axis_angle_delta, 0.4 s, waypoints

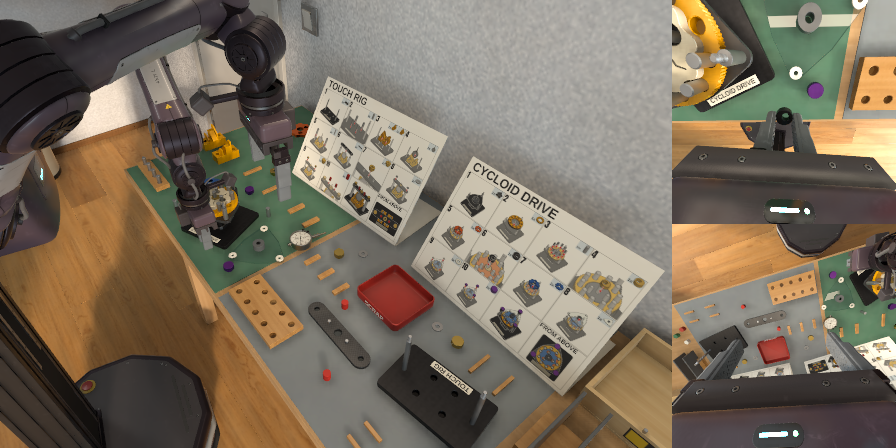R 485 -244 399, 0 0 -100, 0 100 0, 110. L 380 -6 76, 0 1 -100, 8 -100 -1, 21. Base. Camera 300 -854 869, 33 65 -68, 89 -45 0

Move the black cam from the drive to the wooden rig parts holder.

right position: 0.0 0.0 0.0; rotation: -0.98 0.18 0.05 0.1
left position: -0.1 0.0 -5.7; rotation: -0.84 -0.55 -0.06 0.4; gripper: 0.0
base: 0.0 0.0 0.0
